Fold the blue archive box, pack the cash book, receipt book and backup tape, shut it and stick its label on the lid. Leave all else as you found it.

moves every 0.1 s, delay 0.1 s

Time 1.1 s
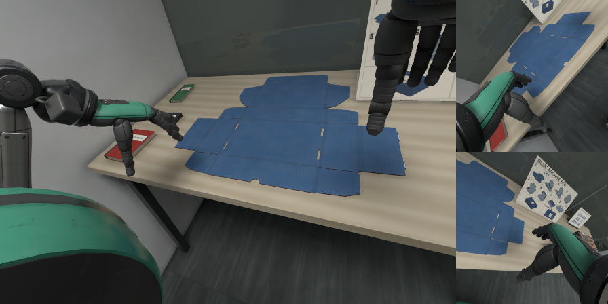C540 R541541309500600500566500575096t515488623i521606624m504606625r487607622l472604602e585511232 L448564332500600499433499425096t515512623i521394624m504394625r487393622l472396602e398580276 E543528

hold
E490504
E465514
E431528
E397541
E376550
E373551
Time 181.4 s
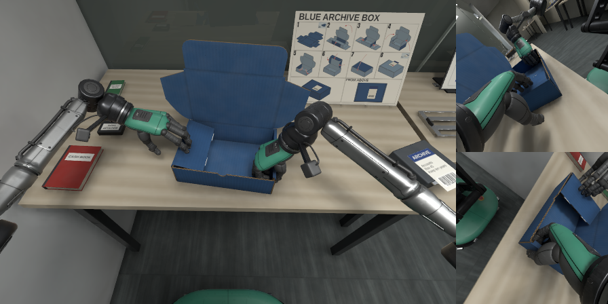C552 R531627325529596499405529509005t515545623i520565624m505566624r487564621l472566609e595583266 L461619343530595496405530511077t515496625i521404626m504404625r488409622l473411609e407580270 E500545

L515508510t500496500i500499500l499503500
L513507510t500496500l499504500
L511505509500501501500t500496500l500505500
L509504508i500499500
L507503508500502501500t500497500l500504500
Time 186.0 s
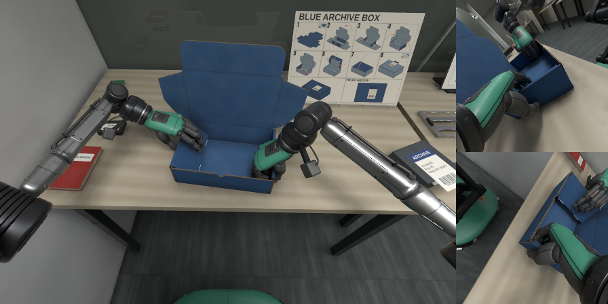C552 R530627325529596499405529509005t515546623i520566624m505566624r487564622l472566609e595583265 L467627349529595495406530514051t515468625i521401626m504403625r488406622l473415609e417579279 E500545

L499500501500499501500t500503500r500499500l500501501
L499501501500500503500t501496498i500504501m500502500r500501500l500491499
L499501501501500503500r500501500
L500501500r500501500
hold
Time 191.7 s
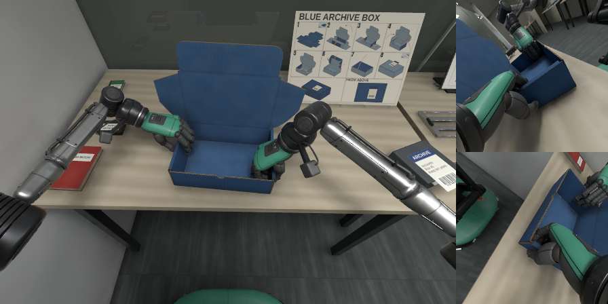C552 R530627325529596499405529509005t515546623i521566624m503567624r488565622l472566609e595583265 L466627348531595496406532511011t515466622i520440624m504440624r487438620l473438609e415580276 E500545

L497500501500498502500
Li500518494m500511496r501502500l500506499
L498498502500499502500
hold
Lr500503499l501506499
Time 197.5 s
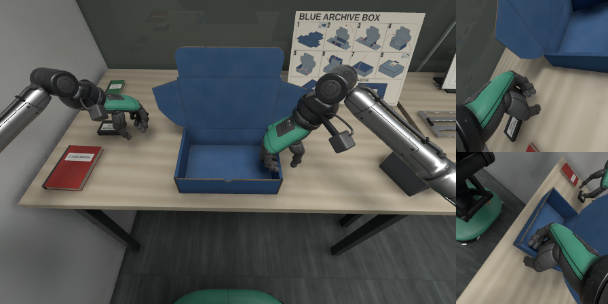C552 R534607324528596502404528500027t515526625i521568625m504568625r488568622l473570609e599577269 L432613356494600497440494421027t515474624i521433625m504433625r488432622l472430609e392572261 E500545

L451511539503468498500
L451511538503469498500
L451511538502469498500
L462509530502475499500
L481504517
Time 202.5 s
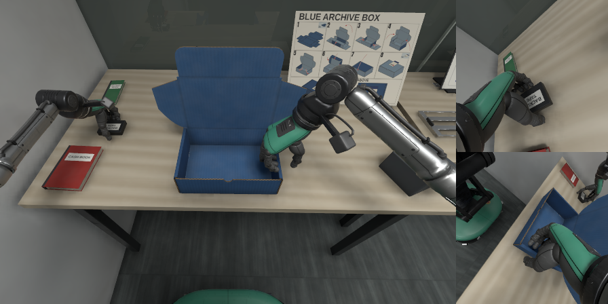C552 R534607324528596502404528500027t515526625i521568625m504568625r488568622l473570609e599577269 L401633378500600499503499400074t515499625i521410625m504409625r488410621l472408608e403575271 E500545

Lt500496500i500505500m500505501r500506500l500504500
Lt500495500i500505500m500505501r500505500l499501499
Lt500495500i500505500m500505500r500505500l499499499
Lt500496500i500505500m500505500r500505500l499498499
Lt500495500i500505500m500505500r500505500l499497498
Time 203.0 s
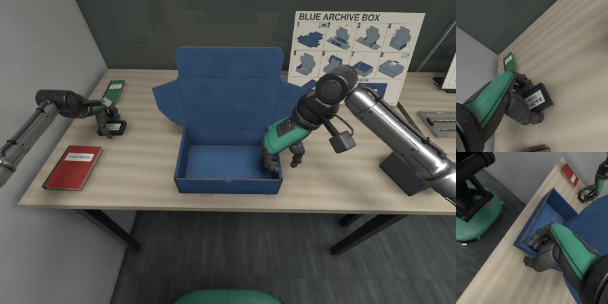C552 R534607323528596502404528500027t515526625i521568625m504568625r488568622l473570609e599577269 L402633379500600500503500400061t515493624i521419625m504416625r488419621l473417611e403575271 E500545

Li500505500m500505500r500505500l499497498
Lt499500500i500505500m500505500r500505500l499492498
Li500499500m500505500r500499500
Lm500505500
Lt500499500m500505500
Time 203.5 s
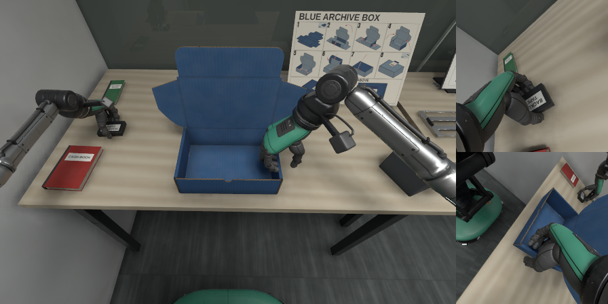C552 R534607323528596502404528500027t515526625i521568625m504568625r488568622l473570609e599577269 L402633379500600499503499400056t515493624i521422625m504422625r488423621l473411609e403575271 E500545

Lt500495500i500502500m500501500
Lt501486499i500507499m500502499r500501500
Lt501478498i500511499m500504499r500502500
Lt501477498i500511499m500506499l500501500
Lt501477497i500513498m500508498r500503500
Lm500509498
Ll500502500
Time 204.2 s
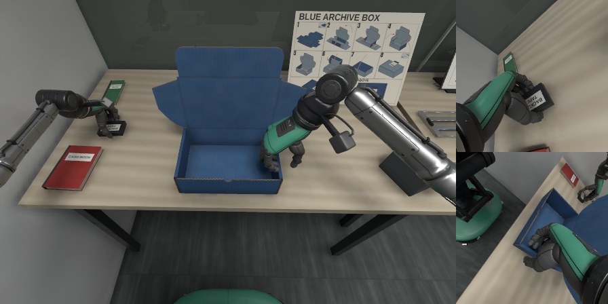C552 R534607324528596502404528500027t515526625i521568625m504568625r488568622l473570609e599577269 L402633378500600499503499400053t515490624i521422625m504422625r488422621l473411609e403575271 E500545

hold
R504499499500501501500 L500499500
R524497496501506505500 L500490500
R546495492501513510500 L502479498t500477497r500503500l500501500
R561493489502516514500 L511471491500502500500e486494491
R562492488502516515500 L520472483500505500500
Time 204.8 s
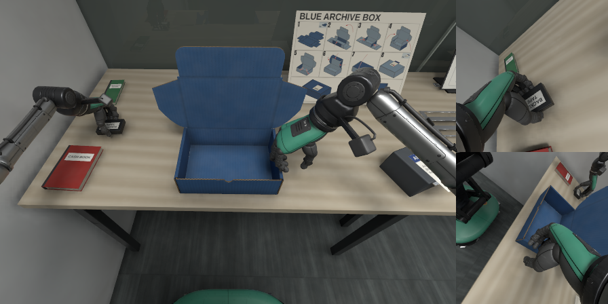C552 R542606322522598501403522508026t515526625i521568625m504568625r488568622l473570609e607575260 L402630378500600499503499400053t516490624i521423625m504423625r488423622l473413609e402575270 E500545

R557493489502515513500 L529477476500509500500l500501500
R551494491501514511500e531459453 L533481472500510500500
R539495494501511508500e521463467 L538483468499511499500
R521497497e510478484 L543481464499513499500
L548480461499514499500l500501500
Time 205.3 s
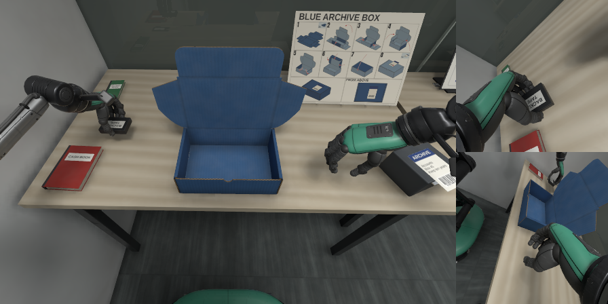C552 R568603318500600501406500533026t515526625i521568625m504568625r488568622l473570609e624559236 L416618367500600500489500401053t516491624i521423625m504423625r488423622l473415609e394574261 E500545

R500500500499500500500 L550479461500513500500
L551480462499509500500
L553481464
L556483467499499499500
L558487471500494499500
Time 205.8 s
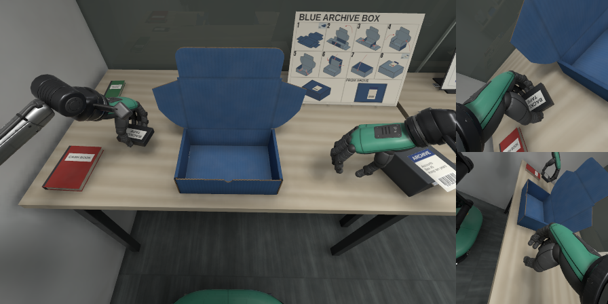C552 R570603317499600500406499534026t515526625i521568625m504568625r488568622l473570609e625558235 L440609349499600499472499404053t516491624i521423625m504423625r488423622l473416609e390573255 E500545

L560491477500491499500
L562498485499489499500
L564503492499487500500
L565506496500486500500
L555506497500489500500
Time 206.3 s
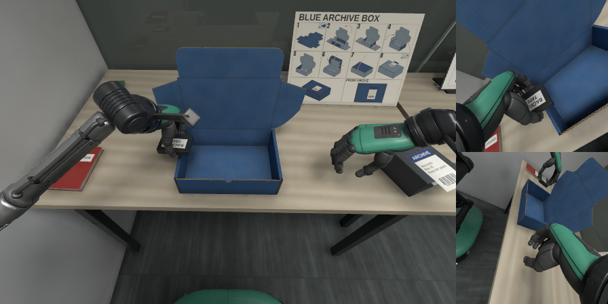C552 R569603317499600500406499534026t515526625i521568625m504568625r488568622l473570609e625558235 L471606339500600499488499401053t516491624i521423625m504423625r488423622l473416609e405583263 E500545

L531503499500494500500
hold
Lt499477497r500503499l500501500
hold
hold
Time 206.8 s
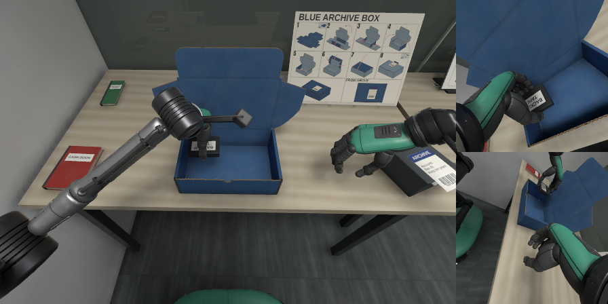C552 R569603317499600500406499534026t515526625i521568625m504568625r488568622l473570609e625558235 L486607338500600499498499400053t515491624i521423625m504423625r488423622l473416609e418587270 E500545

hold
L497507507500500503500
L494516513500499507500
L495529511e500500501
L498537505
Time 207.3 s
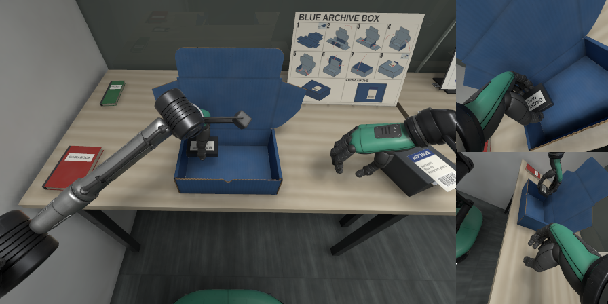C552 R569603317499600500406499534026t515526625i521568625m504568625r488568622l473570609e625558235 L484610341496600499498499400053t515491624i521423625m504423625r488423621l473417609e418587270 E500545

L499542501
L499539500
L499532500
L500523499
L501511500
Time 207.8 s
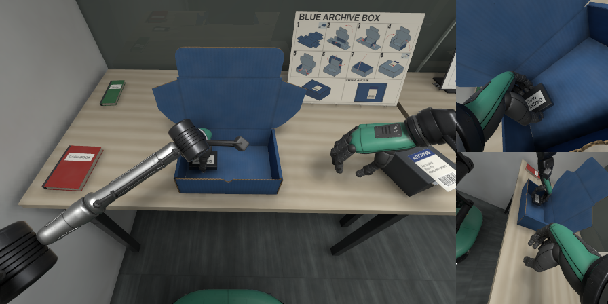C552 R569603317499600500406499534026t515526625i521568625m504568625r488568622l473570609e625557235 L483629342494600499499499400053t515491624i521423625m504423625r488423621l473417609e418590266 E500545

hold
L500499500
L500500499500500501500
hold
hold
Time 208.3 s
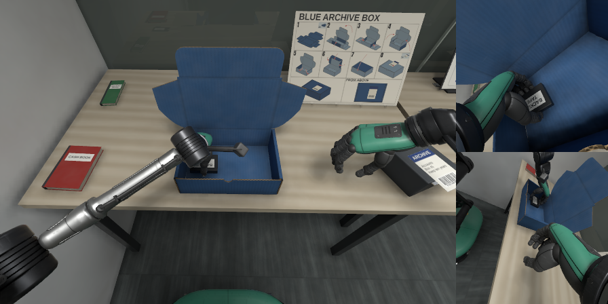C552 R569603317499600500406499534026t515526625i521568625m504568625r488568622l473570609e625557235 L483632341493600499499499400053t515491624i521423625m504423625r487423621l473417609e418591265 E500545

hold
R493497483500493500500 Lt499488499i500506499m500504499r500501500
R486494467500486500500 Lt501500500i500501500m500501500r500501500
R481493457500482500500 Lt500501500i500499500m500499500r500499500l500499500
R482493460500483500500 L499499500t500501500i500498500m500498500r500498500l500498500
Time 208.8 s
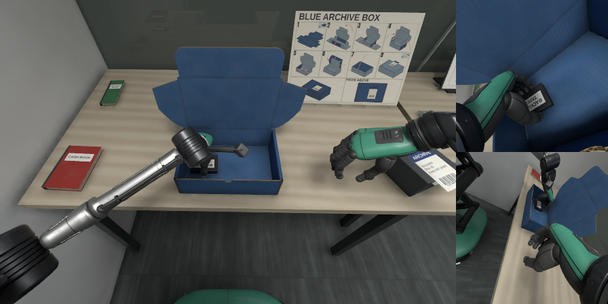C552 R567602311499600500403499526026t515526625i521568625m504568625r488568622l473570609e626555232 L483632341493600499499499400054t515492624i521423625m504423625r487423621l473417609e418591265 E500545

R489496474500489500500 L500497500t500501500i500497500m500497500r500497500l500497500
R496498490 L500492500t500502500i500497500m500497500r500497500
L500479499t500506500i500490500m500490500r500489500l501496500
R500500500 L499466499t500504500l500498500
L498455498500499500500t500501500l500499500e497490512
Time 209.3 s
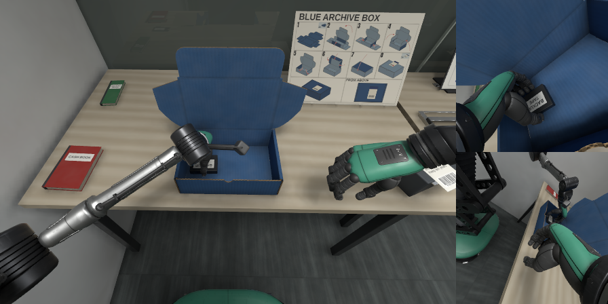C552 R562600300500600501401499510026t515526625i521568625m504568625r488568622l473570609e626556227 L483628341493600499499499400064t515496624i521417625m504417625r487417622l473412609e418590266 E500545

L494452497500497500500t500498500l499497499e496489513
L480455496500492499500l499498499
L466463495500486499500l499498500
L452473496500483497500l500499500
L443483499501481496500l500499500
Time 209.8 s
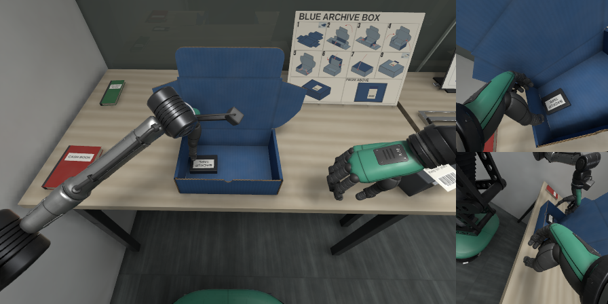C552 R562600300499600501401499510026t515526625i521568625m504568625r488568622l473570609e625556227 L476607340494600499509500400070t515496624i521411625m504411625r487410621l472409608e414586269 E500545

L438495507501478497500
L438503514500474498500e481494488
L438509518500472499500
L442509518500473499500
L462506511500482500500
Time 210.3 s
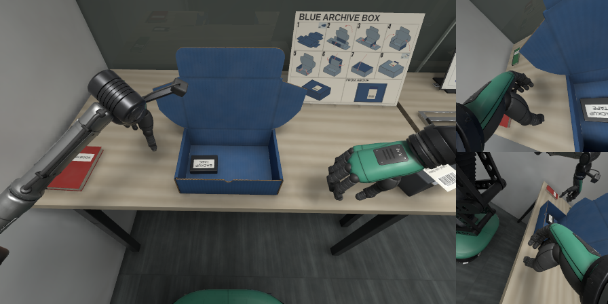C552 R562600300499600501401499510026t515526625i521568625m504568625r488568622l473570609e626556228 L447604344500600499548499412070t515496624i521411625m504411625r487410621l472408608e404583263 E500545

hold
L499500500
hold
hold
hold
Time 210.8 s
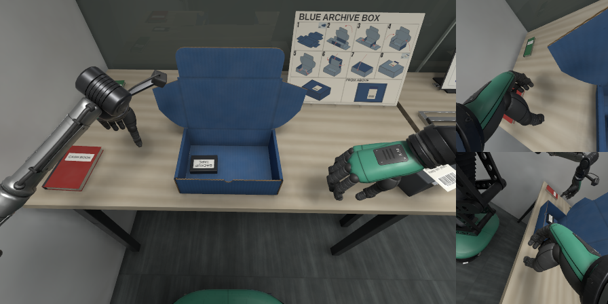C552 R562600300499600501401499510026t515526625i521568625m504568625r488568622l473570609e625556228 L437606347500600499561499421070t515496624i521411625m504411625r487410621l472408608e403583262 E500545

B500500501
B502496509
B504489523
B508480540
B511474555
B514469566
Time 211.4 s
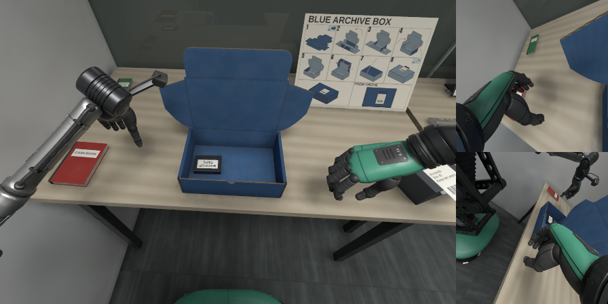C552 R563600301500600501401500510026t515526625i521568625m504568625r488568622l473570609e626556228 L437606347500600499561499421070t515496624i521411625m504411625r487410621l472408608e404583262 E500545

B515466573
B515466574
B514468571
B512471562
B510476550
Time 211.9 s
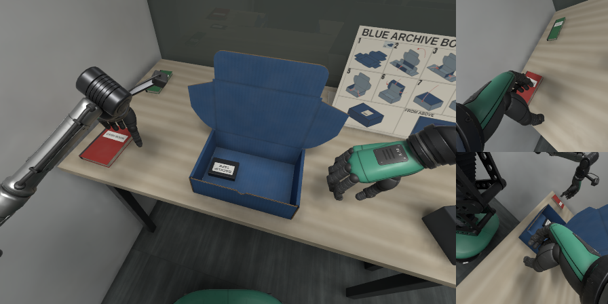C552 R562600300499600501401499510026t515526625i521568625m504568625r488568622l473570609e625556228 L437606347500600499561499421070t515496624i521411625m504411625r487410621l472408608e403583262 E500545

B507484535
B503492518
hold
hold
hold
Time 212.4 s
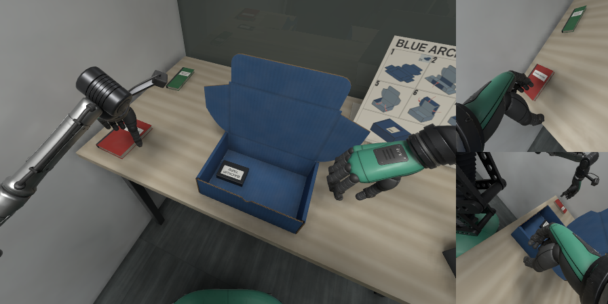C552 R562600300499600500401499510026t515526625i521568625m504568625r488568622l473570609e625556227 L437606347500600499561499421070t515496624i521411625m504411625r487410621l472408608e403583262 E500545

hold
hold
Lt500501500i500498500
Lt500508500i500489498m500494499r500498500
Lt499521497i500477493m500481496r500488498l499495498
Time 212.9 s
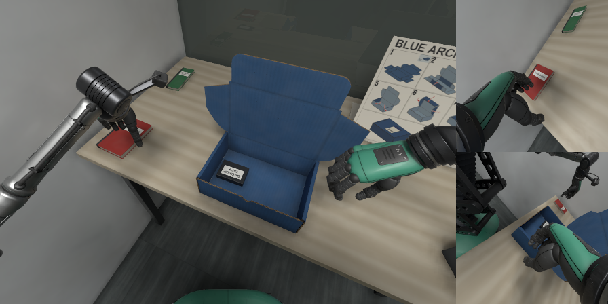C552 R562600300499600501401499510026t515526625i521568625m504568625r488568622l473570609e625556227 L437606347500600499561499421070t515496624i521410625m504411625r487410621l472408608e403583262 E500545

Lt499531489i500469486m500470489r500476493l499487494
Lt500529485i500472485m500472488r500466486l498474483
Lt499519486i500482489m500478488l498475481
Lt500509492i500492494m500487492l498481482
Lt501504496r500493495
